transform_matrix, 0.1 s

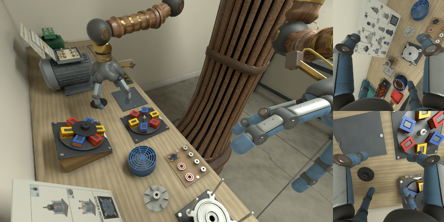R 643 -177 120, 0 1 -100, 89 46 1, 145, tips 0 -86 179, 80 0 179, 0 78 179, -80 0 179. L 634 455 356, 61 -17 -77, -50 -84 -20, 195, tips 0 110 179, 110 0 179, 0 -110 179, -110 0 179. Base. Camera 877 418 590, -53 -52 -67, -75 66 8
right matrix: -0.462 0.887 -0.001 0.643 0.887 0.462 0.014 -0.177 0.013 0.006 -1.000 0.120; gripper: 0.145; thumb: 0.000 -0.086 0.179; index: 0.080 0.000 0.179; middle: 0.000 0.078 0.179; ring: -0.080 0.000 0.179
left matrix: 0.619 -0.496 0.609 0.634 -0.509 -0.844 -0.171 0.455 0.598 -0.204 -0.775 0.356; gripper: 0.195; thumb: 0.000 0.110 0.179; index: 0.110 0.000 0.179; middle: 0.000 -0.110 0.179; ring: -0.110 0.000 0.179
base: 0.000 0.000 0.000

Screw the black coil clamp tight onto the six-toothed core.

right matrix: -0.568 0.823 0.001 0.648 0.823 0.568 0.002 -0.205 0.001 0.002 -1.000 0.120; gripper: 0.128; thumb: 0.000 -0.078 0.179; index: 0.069 0.000 0.179; middle: 0.000 0.066 0.179; ring: -0.068 0.000 0.179
left matrix: 0.620 -0.496 0.608 0.634 -0.508 -0.844 -0.171 0.455 0.598 -0.203 -0.775 0.356
